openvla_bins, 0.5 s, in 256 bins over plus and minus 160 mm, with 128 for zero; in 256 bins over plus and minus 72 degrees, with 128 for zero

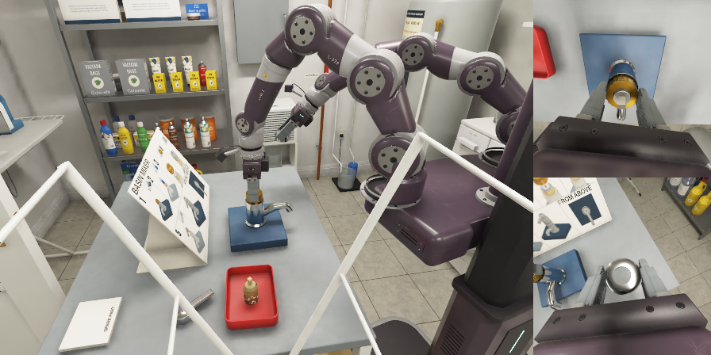R 54 -160 1096, -63 62 46, 14 -50 85, 54. L -37 45 916, 2 86 50, 2 -50 86, 49. Base. Camera 643, -3 -86 -50

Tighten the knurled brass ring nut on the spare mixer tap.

128 128 128 128 128 128 121 128 128 128 128 147 139 107 128 128 128
